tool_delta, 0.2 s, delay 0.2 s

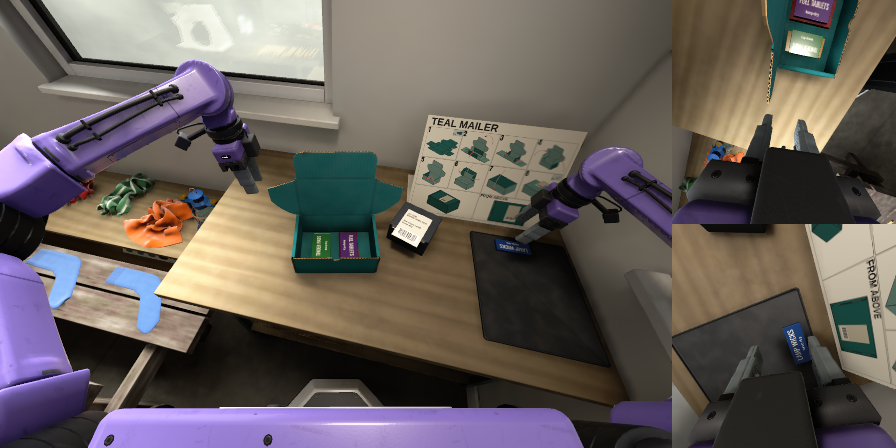R 495 516 391, -17 98 6, 38 1 92, 66. L -196 396 434, 13 99 -1, 0 -1 -100, 33. Base. Head 0 52. Camera 635, 0 79 62, 100 0 0

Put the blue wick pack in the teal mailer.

R451524528502499482500 L500500500500500500500 B500500500
